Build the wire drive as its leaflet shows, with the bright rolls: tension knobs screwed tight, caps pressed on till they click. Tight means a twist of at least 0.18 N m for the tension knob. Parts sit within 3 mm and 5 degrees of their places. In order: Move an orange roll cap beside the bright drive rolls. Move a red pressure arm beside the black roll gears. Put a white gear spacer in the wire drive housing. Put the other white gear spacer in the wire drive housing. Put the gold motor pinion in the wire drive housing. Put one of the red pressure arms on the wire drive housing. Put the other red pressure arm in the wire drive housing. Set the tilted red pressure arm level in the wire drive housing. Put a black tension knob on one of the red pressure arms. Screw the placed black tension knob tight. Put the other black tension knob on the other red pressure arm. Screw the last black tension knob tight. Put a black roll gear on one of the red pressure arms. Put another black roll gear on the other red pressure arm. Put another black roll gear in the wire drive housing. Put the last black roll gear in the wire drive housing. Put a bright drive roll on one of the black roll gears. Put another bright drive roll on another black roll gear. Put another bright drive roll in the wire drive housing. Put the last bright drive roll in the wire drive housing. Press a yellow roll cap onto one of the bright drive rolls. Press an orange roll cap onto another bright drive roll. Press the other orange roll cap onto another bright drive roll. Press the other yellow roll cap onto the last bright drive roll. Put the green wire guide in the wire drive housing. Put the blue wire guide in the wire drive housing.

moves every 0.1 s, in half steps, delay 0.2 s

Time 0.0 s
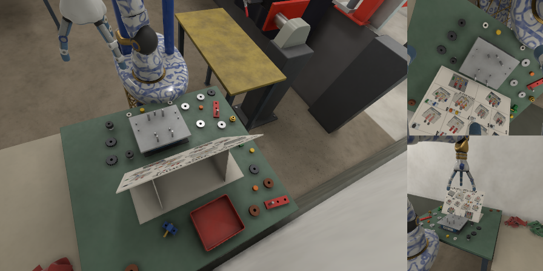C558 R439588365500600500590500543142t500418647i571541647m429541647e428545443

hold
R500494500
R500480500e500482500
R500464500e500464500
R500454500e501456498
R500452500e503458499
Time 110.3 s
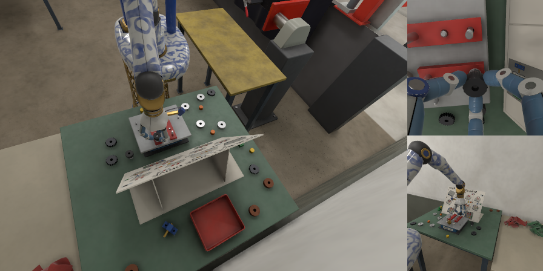C558 R473658342500600500462500408024t500480646i517510646m483511646e459548409

R501496503498610499500
R500496504498610499500
R501496503498610499500e519500507
R501496503501610498500
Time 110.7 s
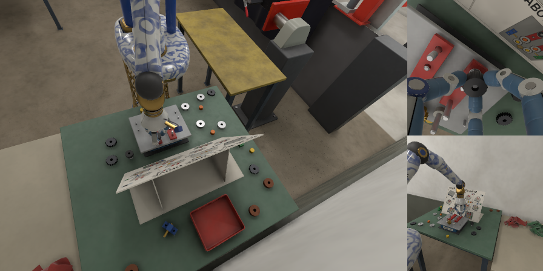C558 R473658342500600500410500456024t500480646i517510646m483510646e464548410

R501496503501610498500
R501496503500610500500
R501496503500610500500
R501496503500602500500t500508497i488495495m511491494
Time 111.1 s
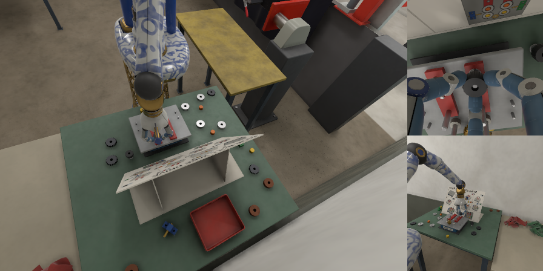C558 R473658342501600500407500536024t500480646i517510646m483510646e469549410

R501496503500564500500t500503499i496498498m504497498
R502496504500524500500t500499500i500501500m500501500
R501498503i501501500m499501500
Rt500499500i501502500m498501500
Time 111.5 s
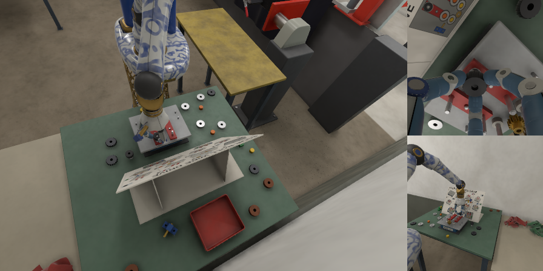C558 R473658342500600500443500582025t500479646i518509646m483511646e475550411

Rt500498500m497501500
Rt500496499i503502499m496502500
hold
Rt500498500i503502500m497502500
R500500500500476500500m497501500
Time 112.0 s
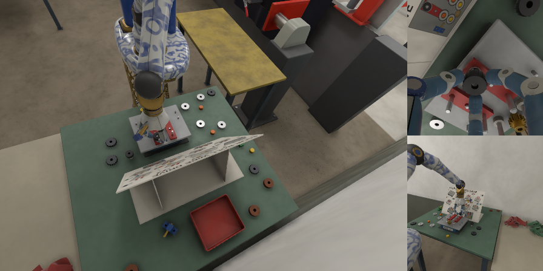C558 R473658342500600500443500582031t500476646i520512646m480512646e475550411

R500498500499432502500t500499501
R498498499499400502500
R500500500500390500500
R500500500500390500500
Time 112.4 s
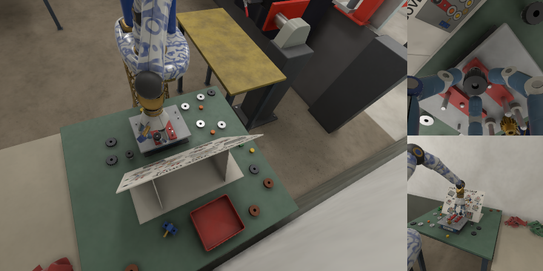C558 R473657342500600500426500567037t500473646i523513646m477514646e473549411

R500498500502390501500i501500501
R500498500501390503500
R498500499500390500500
R498500499500390500500
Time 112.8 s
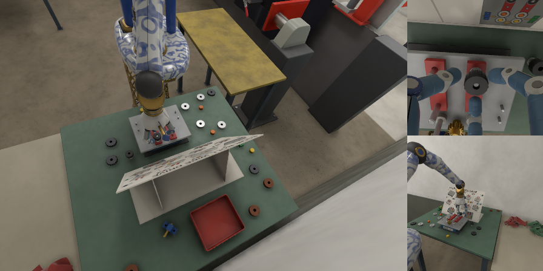C558 R473657342500600500400500491038t500473647i523514646m476514646e467548410

R500500500502390501500
R500500500502390501500
R500500500502390501500
R498500499500390500500e465502493
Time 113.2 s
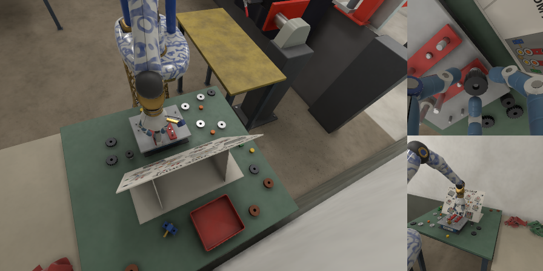C558 R473657342500600500448500415039t500473647i524514647m476514646e460548409

R500500500500390500500
R500500500502390501500
R500500500501390503500
R498500499501390503500
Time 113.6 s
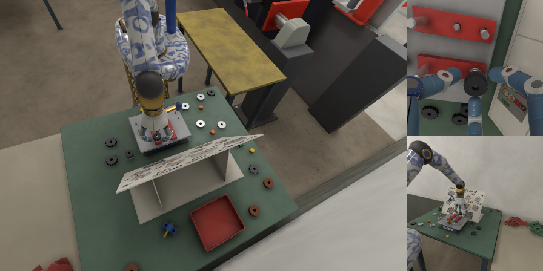C558 R473657342501600500517500401039t500473647i524513647m476514646e455548408

R499500502502390501500
R500500500502390501500
R500500500502390501500
R500500500502390501500e466510492
